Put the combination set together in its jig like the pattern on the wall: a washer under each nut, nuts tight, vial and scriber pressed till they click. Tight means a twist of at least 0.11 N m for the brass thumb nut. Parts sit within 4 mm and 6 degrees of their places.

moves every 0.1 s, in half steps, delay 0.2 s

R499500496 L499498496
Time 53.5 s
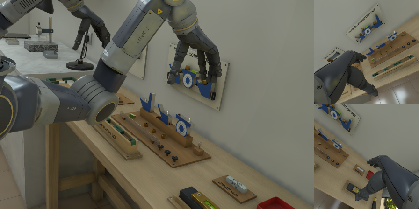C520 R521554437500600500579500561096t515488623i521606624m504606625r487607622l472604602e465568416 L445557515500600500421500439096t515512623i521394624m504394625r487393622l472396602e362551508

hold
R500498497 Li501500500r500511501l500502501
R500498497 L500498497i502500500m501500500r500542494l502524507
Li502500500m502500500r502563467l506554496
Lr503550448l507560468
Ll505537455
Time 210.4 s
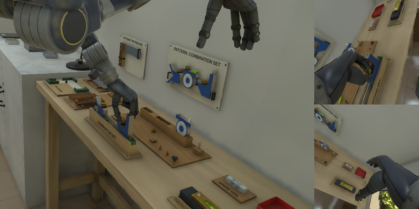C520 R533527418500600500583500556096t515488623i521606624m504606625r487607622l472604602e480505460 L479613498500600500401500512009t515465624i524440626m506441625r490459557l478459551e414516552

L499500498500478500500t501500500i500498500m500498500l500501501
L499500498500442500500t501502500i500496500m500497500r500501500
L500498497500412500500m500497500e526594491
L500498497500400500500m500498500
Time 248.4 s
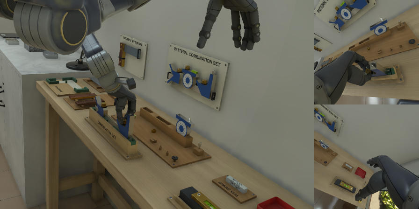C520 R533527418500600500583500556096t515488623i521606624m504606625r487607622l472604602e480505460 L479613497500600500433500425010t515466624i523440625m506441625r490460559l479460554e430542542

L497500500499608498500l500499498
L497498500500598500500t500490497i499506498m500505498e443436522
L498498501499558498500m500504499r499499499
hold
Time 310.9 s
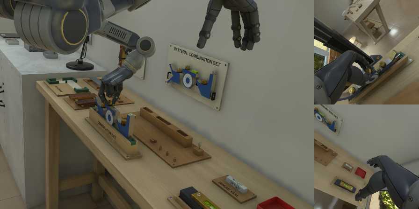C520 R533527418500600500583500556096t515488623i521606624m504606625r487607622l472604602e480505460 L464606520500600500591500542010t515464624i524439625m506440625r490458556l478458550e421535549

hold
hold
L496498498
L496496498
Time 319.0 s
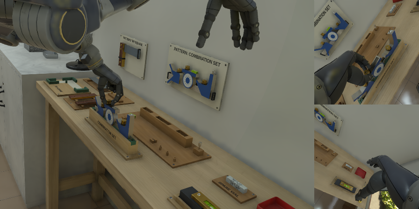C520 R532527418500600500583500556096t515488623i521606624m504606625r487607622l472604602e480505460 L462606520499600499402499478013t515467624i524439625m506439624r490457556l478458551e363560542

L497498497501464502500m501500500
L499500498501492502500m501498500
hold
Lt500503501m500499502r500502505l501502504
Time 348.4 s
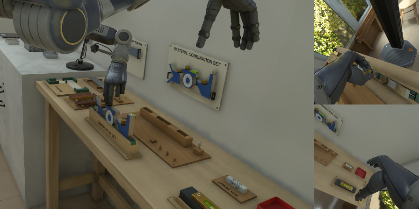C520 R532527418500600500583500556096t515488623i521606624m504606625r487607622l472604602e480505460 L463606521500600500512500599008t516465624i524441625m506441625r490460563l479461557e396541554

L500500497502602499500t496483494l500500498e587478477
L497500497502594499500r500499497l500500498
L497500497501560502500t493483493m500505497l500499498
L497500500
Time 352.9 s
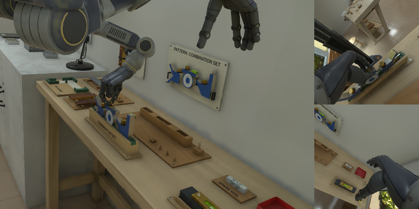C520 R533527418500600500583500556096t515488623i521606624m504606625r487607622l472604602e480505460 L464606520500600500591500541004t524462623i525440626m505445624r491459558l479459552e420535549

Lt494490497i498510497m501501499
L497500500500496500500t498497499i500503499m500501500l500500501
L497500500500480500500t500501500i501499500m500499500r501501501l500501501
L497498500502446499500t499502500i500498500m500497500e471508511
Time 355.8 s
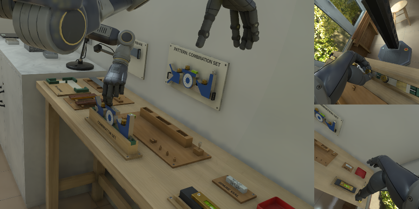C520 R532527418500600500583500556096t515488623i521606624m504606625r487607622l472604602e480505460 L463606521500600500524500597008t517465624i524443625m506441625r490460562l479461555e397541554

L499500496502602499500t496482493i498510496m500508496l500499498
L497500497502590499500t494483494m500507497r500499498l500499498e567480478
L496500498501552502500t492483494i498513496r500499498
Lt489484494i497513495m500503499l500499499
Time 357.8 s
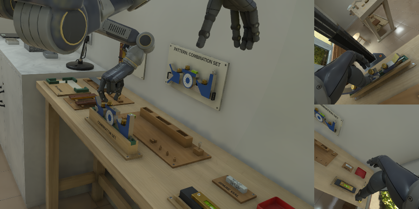C520 R533527418500600500583500556096t515488623i521606624m504606625r487607622l472604602e480505460 L465602520500600500584500554026t517473624i523433625m506431625r490460563l479461556e419534550

L586490473500424500500e528512484
L594490469502422499500r500500501e530512483
L593492468500420497500r500500501e521508488
L585494471500418497500e511506494
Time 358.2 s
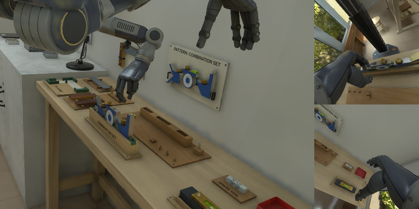C520 R533527418500600500583500556096t515488623i521606624m504606625r487607622l472604602e480505460 L481599516499600500549500587024t515473624i523434625m506433625r490460565l478461559e423535548

L580494475499418498500e505508496
L579496473499420498500e505506496
L579500473500420497500e507500496
L582504474502420499500
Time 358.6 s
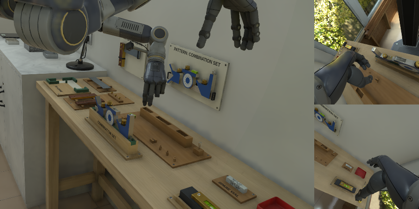C520 R533527418500600500583500556096t515488623i521606624m504606625r487607622l472604602e480505460 L500598510499600500491500600024t515473624i523434625m506433625r490460566l478461559e426536546

L582510474502420499500
L579516473502420499500e527482485
L576522473502420496500
L575532474502420496500
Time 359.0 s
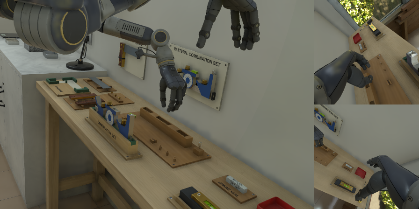C520 R533527418500600500583500556096t515488623i521606624m504606625r487607622l472604602e480505460 L518600505498600500436499577024t515473624i523434625m506433625r490460566l478461559e429536544

L568538475502426499500e569456448
L562540477502432499500e574448433
L559542480502434499500e573466422
Re502502499 L557544478502432499500e566508417
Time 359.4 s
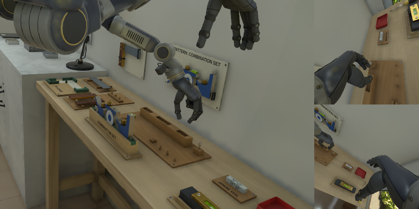C520 R533527418500600500583500556096t515488623i521606624m504606625r487607622l472604602e480505460 L534607500498600500405498530024t515473624i523434625m506433625r490460566l478461559e440528537

L557544481503434497500e558538413
L539538488503452497500
L516526494503474497500
L502514499
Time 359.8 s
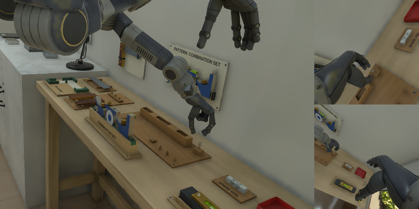C520 R533527418500600500583500556096t515488623i521606624m504606625r487607622l472604602e480506460 L546616495499600499402499482024t515473624i523434625m506433625r490460566l478461559e454528520

L497504500502498499500
hold
L497498500
L497500500
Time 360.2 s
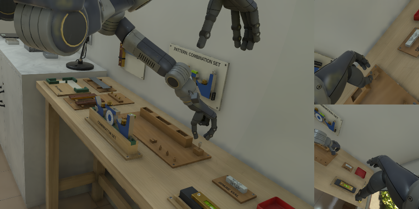C520 R533527418500600500583500556096t515488623i521606624m504606625r487607622l472604602e480506460 L548619495500600500403500475024t515473624i523434625m506433625r490460566l478461559e457531514

L497514500
L497528500
L497532500
L497528503
L496518501
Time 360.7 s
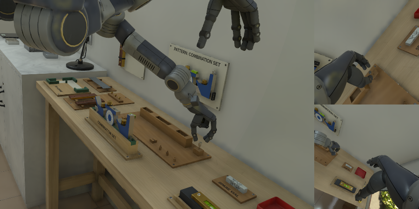C520 R533527418500600500583500556096t515488623i521606624m504606625r487607622l472604602e480506460 L548622495500600500403500475024t515473624i523434625m506433625r490460566l478461559e457533513

hold
hold
hold
hold
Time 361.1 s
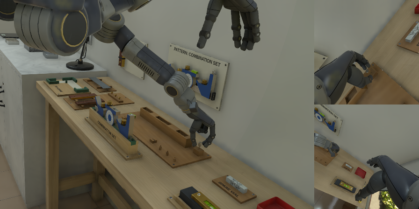C520 R533527418500600500583500556096t515488623i521606624m504606625r487607622l472604602e480506460 L548627496500600500403500475024t515473624i523434625m506433625r490460566l478461559e457537512

hold
L497496500
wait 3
Lt500497500i500504500m501504500
hold
Lt500497500i500505500m500504500
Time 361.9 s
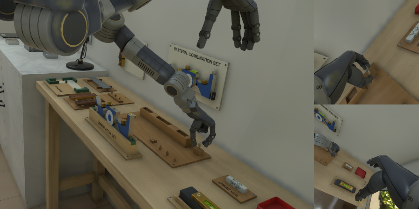C520 R533527418500600500583500556096t515488623i521606624m504606625r487607622l472604602e480506460 L548626496500600500403500475024t515473624i523434625m506433625r490460566l478461559e457536512

Lt500497500i500505500m500504500
Li500505500m500504500
Lt500497500i500505500m500504500
Lt500497500i500505500m500504500
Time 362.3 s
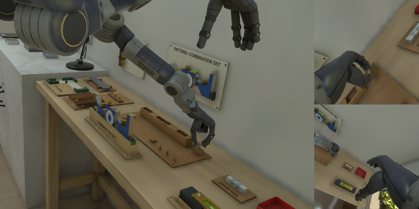C520 R533527418500600500583500556096t515488623i521606624m504606625r487607622l472604602e480506460 L548626496500600500403500475014t515469624i523440625m506439625r490460566l478461559e457536512

Lt500497500i500505500m500504500
Lt500497500i500505500m500504500
Lt500499500i500502499m500504500
Lt500501500i500500499m500505500
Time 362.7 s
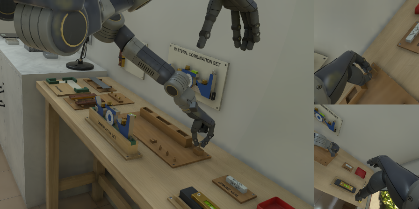C520 R533527418500600500583500556096t515488623i521606624m504606625r487607622l472604602e480506460 L548626496500600500403500475006t515466624i524446626m507444625r490460566l478461559e457536512

Lt500497499i500503499m500500499
Lt501491498i499505499m499501499r500500498l501500499
Lt500492498i499504499r500500497l501500497
L497492500t501492498i499504499m500502499r500500497
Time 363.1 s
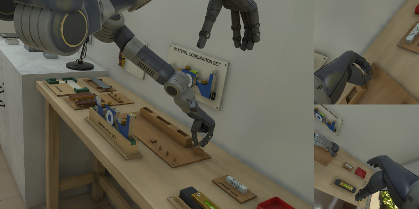C520 R533527418500600500583500556096t515488623i521606624m504606625r487607622l472604602e480506460 L548626496500600500403500475005t515467624i524447625m507446625r490460566l478460559e457536512

L496482501i499505498m500503498r500500497l501500497
L496468501t501493498m500504498r500500497
L497456500r500500497l500500498e501470507
L493440498t501492498r500500497l500500498e496454514
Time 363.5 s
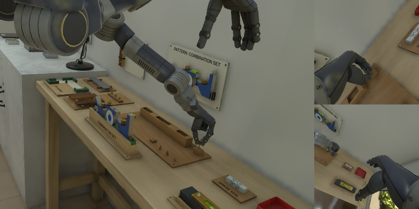C520 R533527418500600500583500556096t515488623i521606624m504606625r487607622l472604602e480506460 L548624496500600500403500475003t515465624i524448625m506446625r490460562l479460556e457535513

L483424498l500500498e492444525
L475412498r500499497l500499498e483438532
L466404497i498505498l500499498e478432533
L451410494t501491497i498506498m500505498e471428534
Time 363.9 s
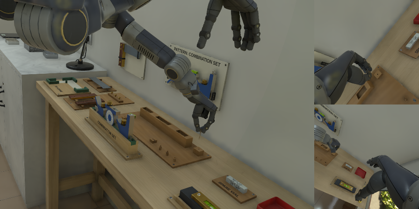C520 R533527418500600500583500556096t515488623i521606624m504606625r487607622l472604602e480506460 L546610496500600501403500475002t515464624i524448625m506446625r490460559l479460553e456525517

L433424491t502489497r499499499l500499499e461424535
L414446490e456430534
L400472489498500501500r500498499l500499499e454448535
L395492489e452480545
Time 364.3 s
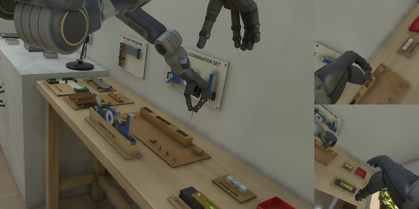C520 R533527418500600500583500556096t515488623i521606624m504606625r487607622l472604602e480505460 L535592494501600501403501475002t515464624i524448625m506446625r490459557l478459551e449509525

L393500487e453492544
L393500487e456484534
L393500487e457486530
L396500487e455510540
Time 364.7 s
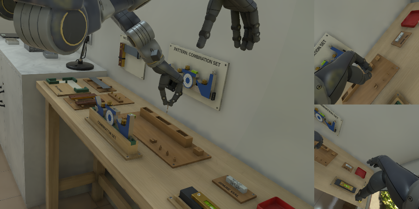C520 R533527418500600500583500556096t515488623i521606624m504606625r487607622l472604602e480506460 L512590492501600500403501475002t515464624i524448625m506446625r490457556l478458551e438501533

L400500486
L417500488
L441500492
L465502495t501492497m499504498
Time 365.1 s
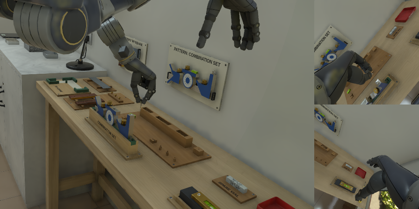C520 R533527418500600500583500556096t515488623i521606624m504606625r487607622l472604602e480505460 L490590490500600500403500475002t515464624i524448625m506446625r490457556l478458551e429500541

Lt501494498i498505498
Lm500503498
hold
Lt501493498
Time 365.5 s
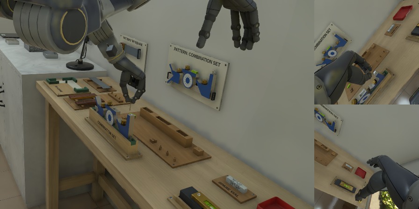C520 R533527418500600500583500556096t515488623i521606624m504606625r487607622l472604602e480505460 L484590489500600500403500475002t515464624i524448625m506446625r490457556l478458551e425501543

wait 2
Lt501492498
L500500497i499506498
hold
Lt502491497
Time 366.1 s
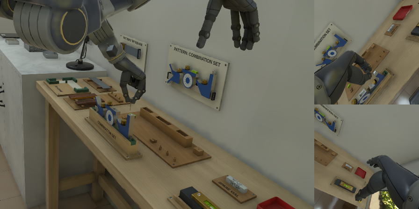C520 R533527418500600500583500556096t515488623i521606624m504606625r487607622l472604602e480505460 L484590489500600500403500475002t515465624i523448625m506446625r490457556l478458551e426501543

hold
hold
L499504498499500498500
L500508497497500497500
